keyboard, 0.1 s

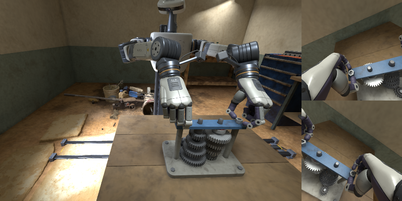R 98 230 330, 14 99 1, 10 0 -100, 13, tips 18 27 106, 18 66 108, 7 44 73, -10 41 63, -22 39 57. L 274 230 339, -23 97 -7, -27 1 96, 13, tips 18 -27 107, 17 -67 107, 6 -43 73, -10 -41 62, -22 -40 57. Base. Camera 386, 1 43 90, 100 -3 0

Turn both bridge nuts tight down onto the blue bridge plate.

R> a1 r1 k2 q9 j5 L> a1 k1 q10 j2
